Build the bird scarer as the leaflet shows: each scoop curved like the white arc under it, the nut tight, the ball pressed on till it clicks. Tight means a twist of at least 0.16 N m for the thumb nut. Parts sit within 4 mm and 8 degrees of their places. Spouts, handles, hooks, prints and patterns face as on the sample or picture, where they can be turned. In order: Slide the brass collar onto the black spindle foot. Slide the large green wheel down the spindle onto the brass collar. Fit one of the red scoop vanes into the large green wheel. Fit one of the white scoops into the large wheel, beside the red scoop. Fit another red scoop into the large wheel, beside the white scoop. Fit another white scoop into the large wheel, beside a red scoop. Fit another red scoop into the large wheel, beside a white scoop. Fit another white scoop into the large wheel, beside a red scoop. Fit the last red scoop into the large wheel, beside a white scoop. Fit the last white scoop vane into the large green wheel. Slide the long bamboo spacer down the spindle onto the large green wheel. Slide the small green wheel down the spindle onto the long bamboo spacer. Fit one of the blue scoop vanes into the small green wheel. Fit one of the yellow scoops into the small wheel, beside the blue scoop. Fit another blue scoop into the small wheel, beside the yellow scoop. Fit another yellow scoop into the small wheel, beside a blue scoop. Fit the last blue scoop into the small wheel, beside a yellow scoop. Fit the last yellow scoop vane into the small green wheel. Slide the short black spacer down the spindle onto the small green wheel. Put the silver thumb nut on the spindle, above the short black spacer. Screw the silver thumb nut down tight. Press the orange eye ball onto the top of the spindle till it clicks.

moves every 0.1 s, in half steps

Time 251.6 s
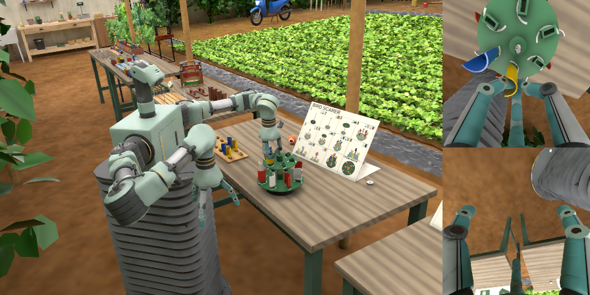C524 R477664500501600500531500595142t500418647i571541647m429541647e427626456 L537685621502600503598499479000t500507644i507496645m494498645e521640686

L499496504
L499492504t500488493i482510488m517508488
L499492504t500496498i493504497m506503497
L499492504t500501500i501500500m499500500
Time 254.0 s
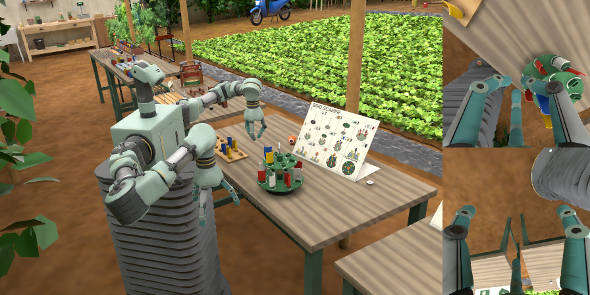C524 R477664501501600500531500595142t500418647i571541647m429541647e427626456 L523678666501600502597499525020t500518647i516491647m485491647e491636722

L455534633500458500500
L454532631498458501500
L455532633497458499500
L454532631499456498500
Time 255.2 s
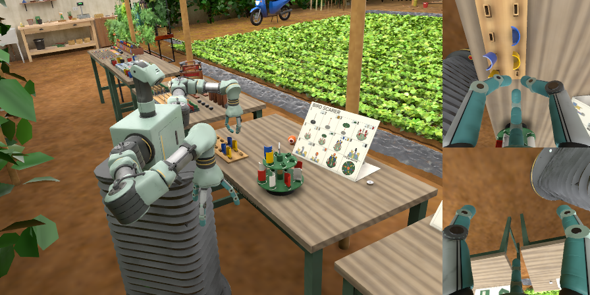C524 R477664501501600500531500595142t500418647i571541647m429541647e427626456 L501697733500600500554500584020t500518647i516491647m485491647e433631738

L463548607500464500500
L470552583500472500500
L481548550500482500500
L490538527
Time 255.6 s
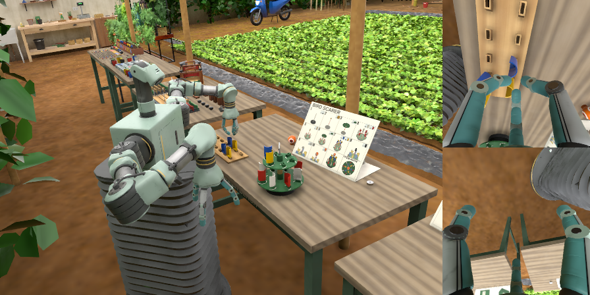C524 R477664501501600499531500595142t500418647i571541647m429541647e427626456 L497705747500600499540501592020t500518647i516491647m485491647e429633738

L494522508
hold
hold
hold
hold
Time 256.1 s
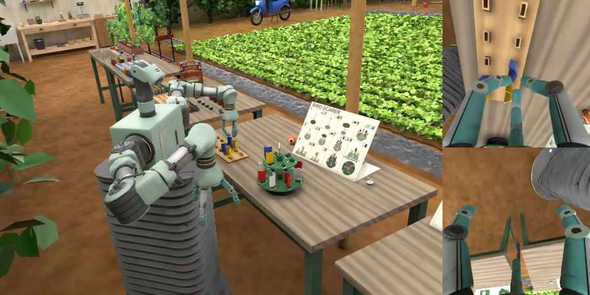C524 R477664501501600499531500595142t500418647i571541647m429541647e427626456 L497708747500600499539501592020t500518647i516491647m485491647e429634738

hold
hold
L499496498
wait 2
L497504497502500499500
L497514497
L495528497e498518501
L497536499t500496500i496502500m504502500
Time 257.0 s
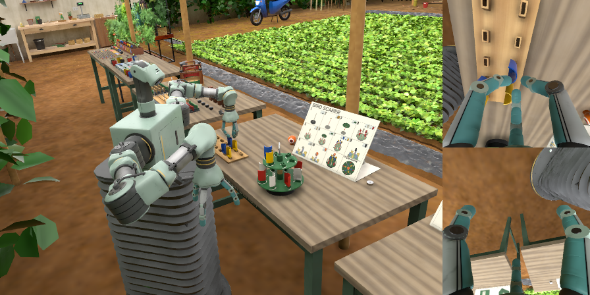C524 R477664501501600499531500595142t500418647i571541647m429541647e427626456 L497710747500600500539500592020t500518647i516491647m485491647e429635738

L498536501t500495500
L498528501t500495500i496503500m505503500
L497516499t500495500i495503500m505503500
L497506499t500495500m505503500
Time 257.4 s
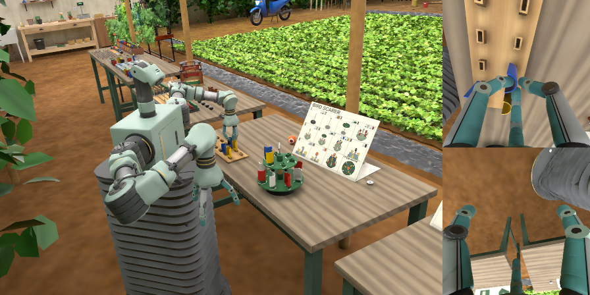C524 R477664501500600499531500595142t500418647i571541647m429541647e427626456 L497716747500600500539500592009t500512647i511494647m489494647e429637738

Lt500495500i495503500m505503500
Li497502500m505503500
Lt500496498i494503497m505503497
Lt500489493i485509490m514508490
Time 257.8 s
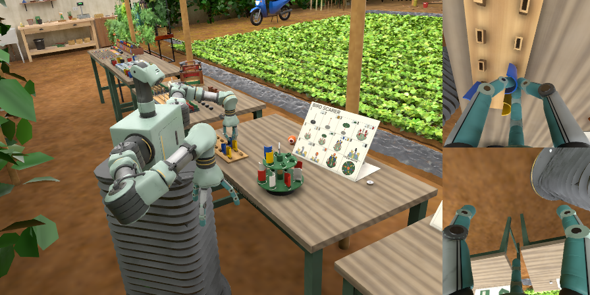C524 R477664501501600499531500595142t500418647i571541647m429541647e427626456 L497716747500600500539500592003t500509647i509495648m493496648e429637738

Lt500482488i476513481m522512482
Lt500486491i481511486m518509487
Lt500488493i482510488m516508489
L497494499
L497486499
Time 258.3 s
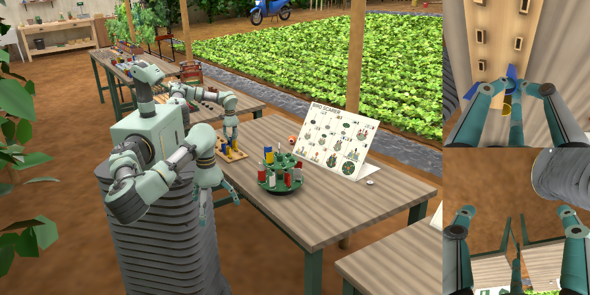C524 R477664501501600499531500595142t500418647i571541647m429541647e427626456 L497716747500600500539500592000t500507646i508496646m494497646e429637738

L497472499
L497456499
L497440497
L497426490
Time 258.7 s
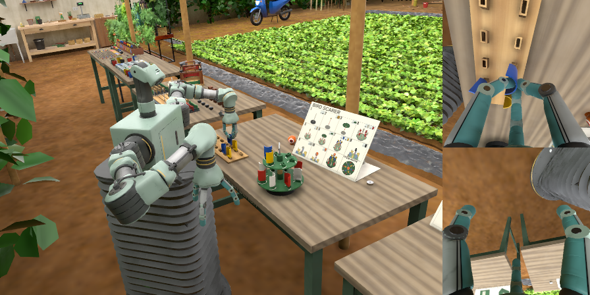C524 R477664501501600499531500595142t500418647i571541647m429541647e427626456 L497710747500600500539500592000t500507646i508496646m494497646e428635738

L496416482e489472497
L497412459e489478497
L495414434500504500500
L494422405500506500500
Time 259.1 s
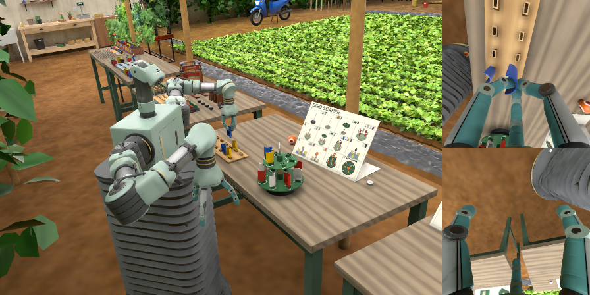C524 R477664501501600499531500595142t500418647i571541647m429541647e427626456 L496696741500600500539500592000t500507646i508496646m494497646e426631737

L494432386500508500500t500486492i480512485m519508487
L498444372500508500500t500484491i477513483m521510485
L503452367500508500500t500482489i475514480m523511482e531498505
L513456365498508501500e557506507
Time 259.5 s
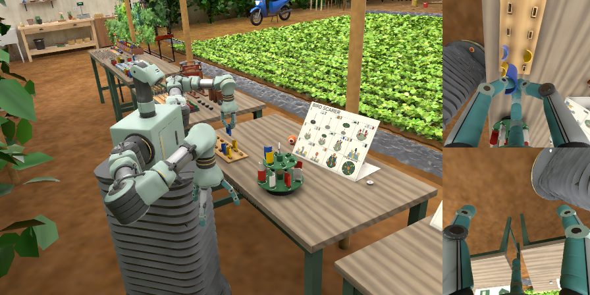C524 R477664501501600499531500595142t500418647i571541647m429541647e427626456 L496686721500600501544499590000t500507646i508496646m494497646e428628737

L524458368498508501500t500483489e586512506
L536458372498510501500m523511483e611516504
L545458374500510500500
L553456378499508498500
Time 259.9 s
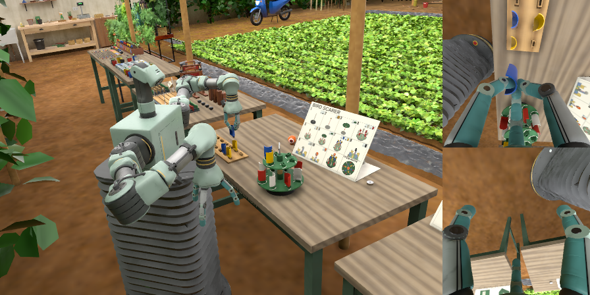C524 R477664501500600499531500595142t500418647i571541647m429541647e427626456 L502679699500600501548499587000t500507645i508496646m494497646e444630738

L557458378497508499500
L559458380498508501500
L562458381498510501500
L566458381500508500500
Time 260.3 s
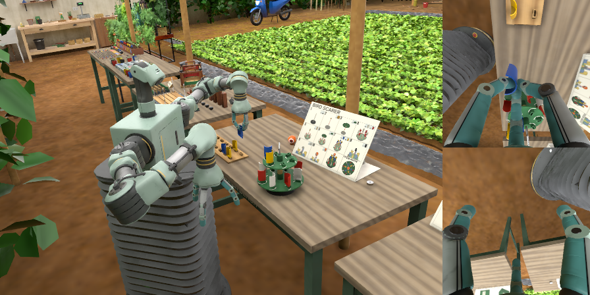C524 R477664501501600499531500595142t500418647i571541647m429541647e427626456 L512673679500600501553499585000t500507645i508496646m494497646e472634732

L569458383500508500500
Re503500501 L570456385500508500500e644494407
L570456387500510500500e621468408
L571456388499508498500e604448405
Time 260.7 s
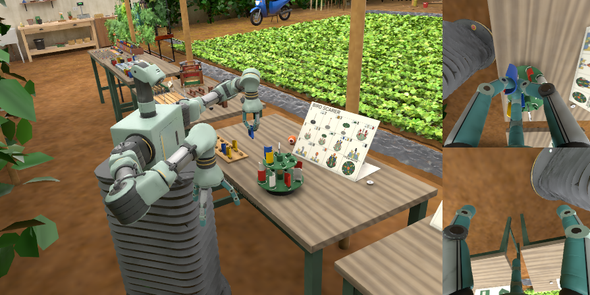C524 R477664501500600499531500595142t500418647i571541647m429541647e427626456 L525666659500600501557500582000t500507645i508496646m494497646e497634717

L573456388499508498500e594450402
L575462389499508498500e584446397
L577468388499508498500i475515480m523510483
L577478388499508498500
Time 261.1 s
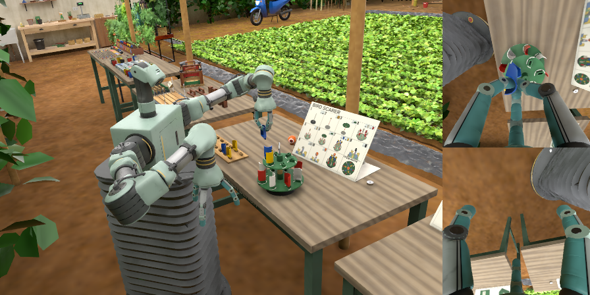C524 R477664500501600499531500595142t500418647i571541647m429541647e427626456 L538660640500600501561499579000t500507645i508496646m494497646e512625701

L576490391499508498500
L567510402499508498500
L555530419499506498500
L540552441
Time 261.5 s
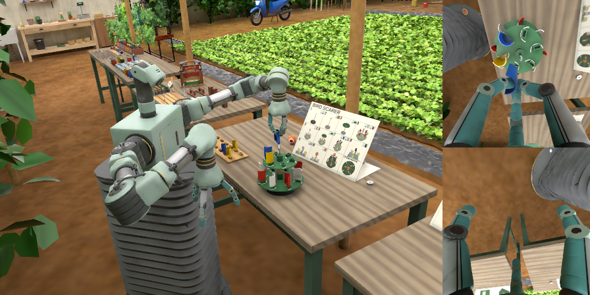C524 R477664500501600500531500595142t500418647i571541647m429541647e427626456 L550660623500600501564499577000t500507645i508496646m494497646e521623683

L526564462
L515560480
L506544492
L499524498
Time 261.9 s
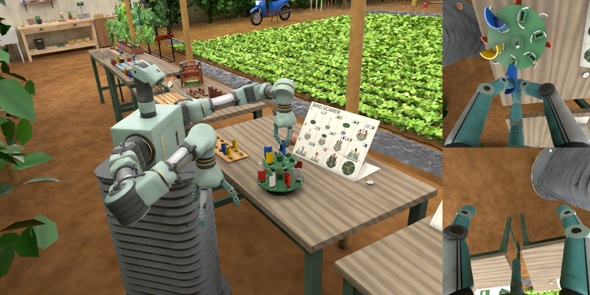C524 R477664500501600500531500595142t500418647i571541647m429541647e427626456 L554670618501600501564499576000t500507645i508496646m494497646e524630679

hold
hold
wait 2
Lt501484490m523509483
hold
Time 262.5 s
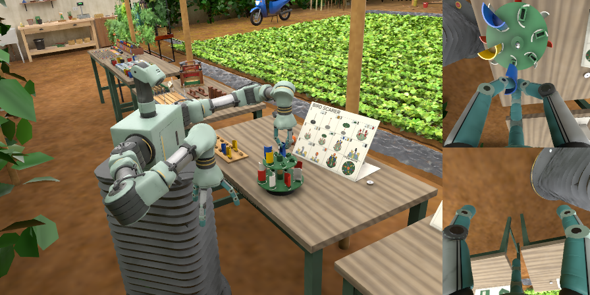C524 R477664500501600500531500595142t500418647i571541647m429541647e427626456 L554672618501600500565499576000t500507645i508496646m494497646e524631679

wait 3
L499498503
hold
hold
L496508501501504502500
L494520500501508502500
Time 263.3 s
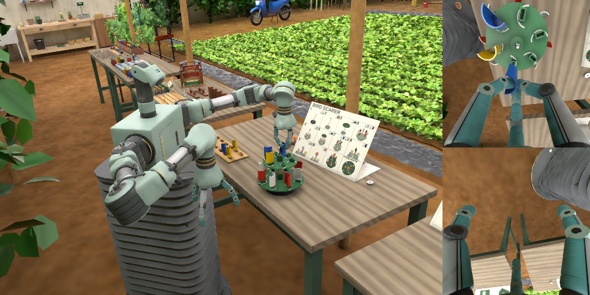C524 R477664500501600500531500595142t500418647i571541647m429541647e427626456 L554673618500600501565499576000t500507645i508496646m494497646e524631679

L494534500503510503500
L494542500503510501500
L496542499503506501500
L496538501
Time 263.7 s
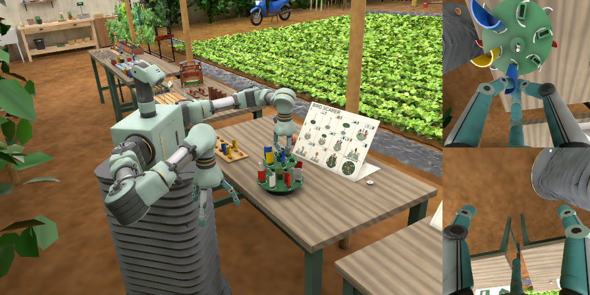C524 R477664500501600500531500595142t500418647i571541647m429541647e427626456 L553680618499600502569499572000t500507645i508496646m494497646e524634679

L498530501
L498528501
L498528501
L497528503
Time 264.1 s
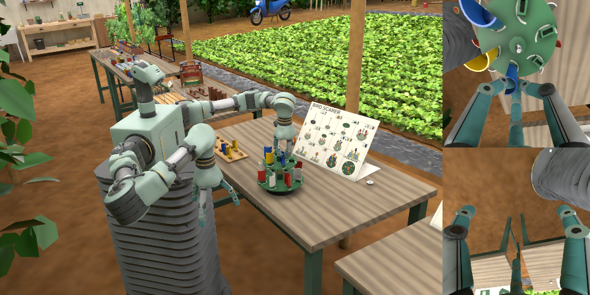C524 R477664500501600500531500595142t500418647i571541647m429541647e427626456 L553684617500600502569499572000t500506645i508496646m494497645e524637679

L497524505t501484490i475515479m523508484
L497516505
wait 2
L497508505
L497502505t501485490i475515480
L497496505t501485490
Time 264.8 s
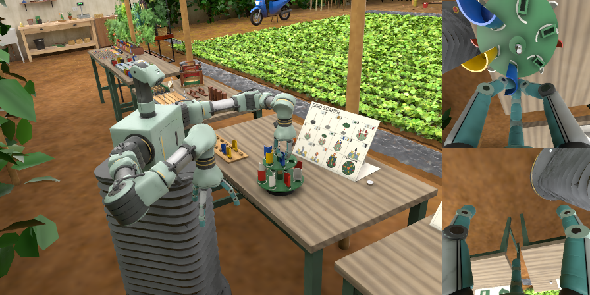C524 R477664500501600500531500595142t500418647i571541647m429541647e427626456 L553684617500600502569499572000t500506645i508496645m495497645e524638679

L497492505t501488493i480512486m517507489
L497492505t500496498i493504496m506502497
Lt500501500i501500500m499500500
Lt500502500i501499500m498499500
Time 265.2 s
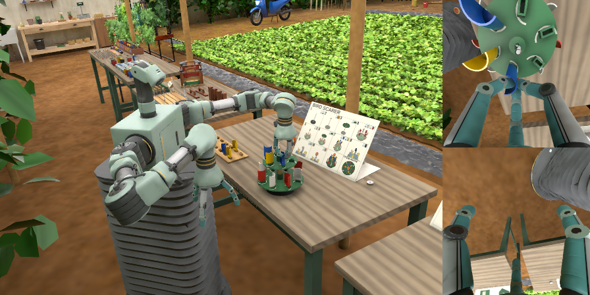C524 R477664500501600500531500595142t500418647i571541647m429541647e427626456 L553683617499600502569499572001t500508646i509495646m494496646e524637679

Lt500503500i502499500m498498500
Lt500504499i503498499m497498499
Lt500506500i504497499m494496500
Lt500505501i504498500m495497501
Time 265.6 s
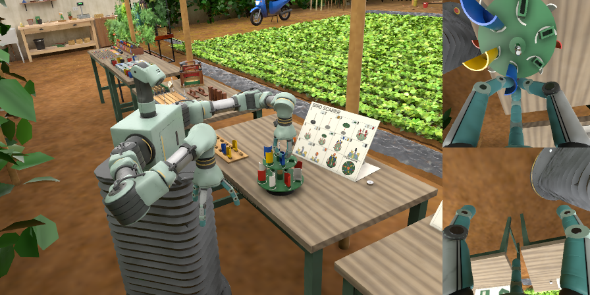C524 R477664500501600500531500595142t500418647i571541647m429541647e427626456 L553683618499600502569499572009t500512645i512493645m490494645e524637679

L498496501i502499501
L498486501
L499472503
L496448508
